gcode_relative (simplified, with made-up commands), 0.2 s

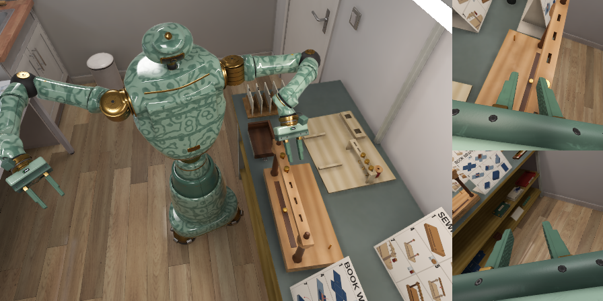R 364 -495 392, 77 36 -53, 42 -91 0, 46. L 485 293 302, 71 -12 -70, -16 -99 1, 30. Base. Camera 995 -154 1173, -58 21 -79, 39 92 -4

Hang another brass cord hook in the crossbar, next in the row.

T2 G91 G1 X-0.4 Y27.8 Z-8.9 A0.3 B1.6 C7.9 S30.2
